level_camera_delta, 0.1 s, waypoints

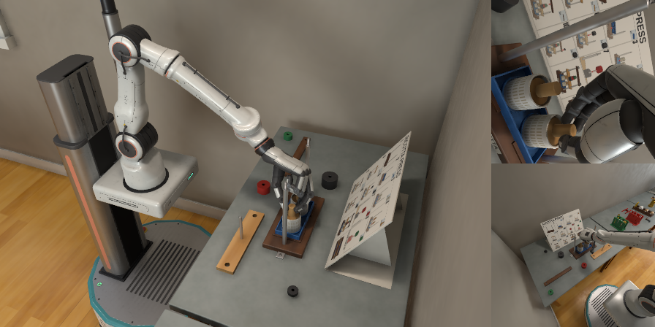R 106 939 957, -1 86 -51, 100 -2 -5, 13, tips 21 47 176, 33 83 178, 9 81 178, -14 61 79, -31 60 72. Base. Camera 1055, -3 62 78, 100 4 0

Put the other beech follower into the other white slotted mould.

R500503500501500499503t500499500i500502500m500502500r500500500l501499501 B499499500
